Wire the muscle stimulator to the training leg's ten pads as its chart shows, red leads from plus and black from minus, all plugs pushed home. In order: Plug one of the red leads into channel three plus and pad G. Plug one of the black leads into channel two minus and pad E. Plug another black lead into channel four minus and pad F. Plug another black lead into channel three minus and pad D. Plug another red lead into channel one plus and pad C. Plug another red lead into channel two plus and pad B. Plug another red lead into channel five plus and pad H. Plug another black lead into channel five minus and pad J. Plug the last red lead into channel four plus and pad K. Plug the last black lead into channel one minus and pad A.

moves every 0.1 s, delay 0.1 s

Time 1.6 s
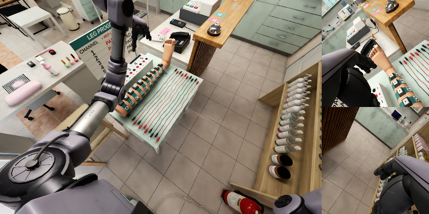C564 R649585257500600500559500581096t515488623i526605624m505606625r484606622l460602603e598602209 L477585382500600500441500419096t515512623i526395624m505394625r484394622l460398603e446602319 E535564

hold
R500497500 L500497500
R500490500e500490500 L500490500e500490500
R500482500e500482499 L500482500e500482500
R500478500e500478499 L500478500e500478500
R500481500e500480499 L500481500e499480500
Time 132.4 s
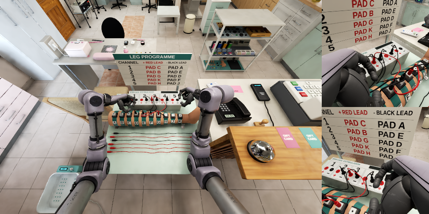C561 R524629330441580485497516599009t515529608i522563609m505544574r489540566l473538559e539639252 L454640327552580470464489407008t516470608i522437609m505457575r489460566l473463560e424642250 E500560

L489486505504488514500
L488487505504488515500
L488488505504488515500
L489488505504489514500
L490489504503490513500
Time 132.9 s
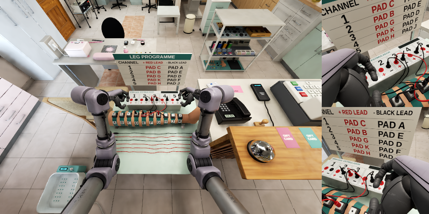C561 R524629330442580485497516599009t515529608i522563609m505544574r489540566l473538559e539639252 L448633330535593487488491401008t516470608i522437609m505457575r489460566l473463560e435641253 E500560

L492491504502491512500
L494494503502493510500
L496496502502496507500
L498498501501498504500
hold
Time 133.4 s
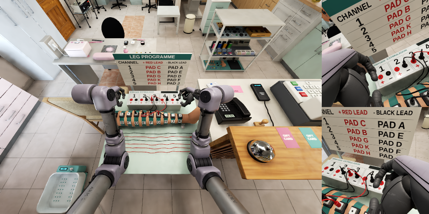C561 R524629330441580485497516599009t515529608i522563609m505544574r489540566l473538559e539639252 L443629332521598495502494400008t516470608i522437609m505457575r489460566l473463560e446638256 E500560

hold
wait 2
B499500500
B494501500
B485503500
B474505500
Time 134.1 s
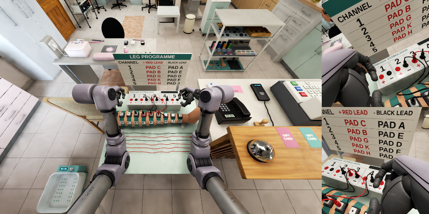C561 R524629330442580485497516599009t515529608i522563609m505544574r489540566l473538559e539639252 L443629332520598495503495400008t516470608i522437609m505457575r489460566l473463560e447638256 E500560

B463506500
B453507500
B445509500
B439511500
B435511500
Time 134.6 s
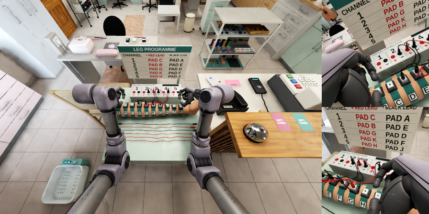C561 R528625327442580484495516599009t515529608i522563609m505544574r489540566l473538559e544634249 L447624328520598495505494400008t516470608i522437609m505457575r489460566l473463560e452634252 E500560

B432511500
B433511500
B434512499
B437511499
B441510500
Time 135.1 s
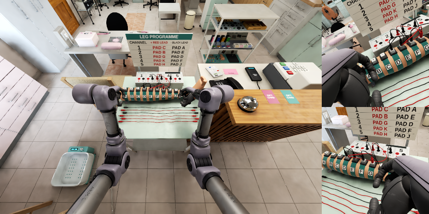C561 R526627325442580484495516599009t515529608i522563609m505544574r489540566l473538559e543637247 L445627325520598495505494400008t516470608i522437609m505457575r489460566l473463560e451636249 E500560

B448508500
B456507500
B466506500
B476504500
B487502500
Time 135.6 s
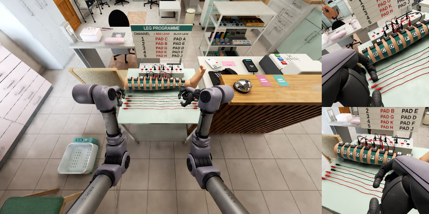C561 R526627330442580483494516598009t515529608i522563609m505544574r489540566l473538559e543637253 L445627331520598496506494400008t516470608i522437609m505457575r489460566l473463560e451636255 E500560

hold
hold
hold
hold
hold
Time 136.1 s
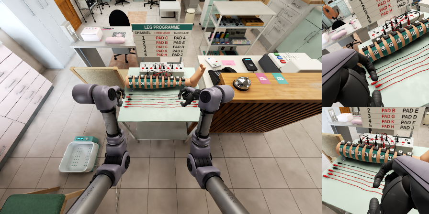C560 R528625328442580484494516599009t515529608i522563609m505544574r489540566l473538559e545634251 L448624329520598496505494400008t516470608i522437609m505457575r489460566l473463560e453633253 E500560

R506505503501501496500t500501500 L498505503500499502500
R512510507501502492500t501504499i500496499m500500499r500500499l500500499 L496510507501498504500
R518514510501503488500t500501500i500499500m500499500r500501500l500499500 L495516510501497506500
R522517513502504485500t501504498i500496498m500500499r500500499l500500499 L493519512501497508500
R524520514503505483500t499499501i500501501m500500501r500500501l500500501 L493522514501496509500
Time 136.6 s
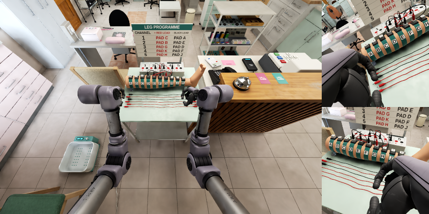C560 R535629331452587487500515599006t516532608i522561609m505543574r489540565l473537559e545634251 L446629332514599497508496400008t516470608i522437609m505457575r489460566l473463560e454634252 E500560

R526523515503505481500 L492523515501496510500
R526523515503505481500 L492523515501496510500
R526523515503505480500t500499500 L491524516502495510500
R526524515503505480500 L491524515502495510500
R526524515503505480500 L492524515502496510500
